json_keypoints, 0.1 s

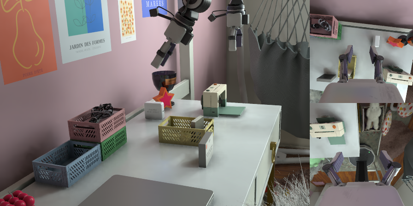R 649 -23 968, 0 0 -100, 0 -100 0, 96. L 808 339 975, 55 10 -83, 10 -99 -6, 48. Camera 354 1350 1151, 41 -87 -27, -91 -41 -5
{"right": {"points": [649.2, -22.4, 1087.6, 648.8, 35.5, 967.6, 648.8, -80.5, 967.6]}, "left": {"points": [742.4, 326.5, 1074.6, 811.3, 305.2, 972.9, 804.7, 372.3, 976.8]}}

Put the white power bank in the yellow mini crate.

{"right": {"points": [649.3, -22.6, 1087.4, 649.0, 35.5, 967.4, 648.9, -80.5, 967.3]}, "left": {"points": [757.6, 282.4, 1062.3, 833.0, 254.0, 967.2, 829.2, 321.5, 968.1]}}
